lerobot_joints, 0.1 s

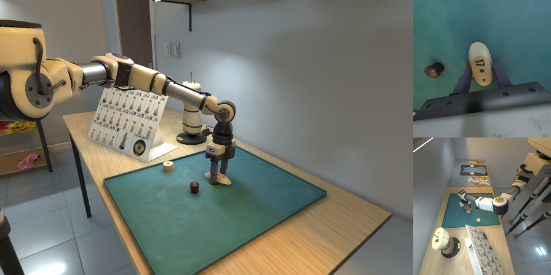R joints -51 91 109 98 -94 -74 26, 726 21 20, -10 -3 -99, 94 31 -11, 47. Torso joints 684. Base. Camera 280 -532 447, 54 76 -37, 82 -57 2
{"j1.pos": -50.6, "j2.pos": 91.0, "j3.pos": 108.9, "j4.pos": 98.2, "j5.pos": -94.3, "j6.pos": -73.9, "j7.pos": 25.9, "grip.pos": 43, "t1.pos": 683.9, "forward.pos": 0.0, "left.pos": 0.0, "turn_left.pos": 0.0}

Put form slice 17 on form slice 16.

{"j1.pos": -50.6, "j2.pos": 91.0, "j3.pos": 108.9, "j4.pos": 98.2, "j5.pos": -94.3, "j6.pos": -73.9, "j7.pos": 25.9, "grip.pos": 40, "t1.pos": 683.9, "forward.pos": 0.1, "left.pos": 0.0, "turn_left.pos": 0.0}
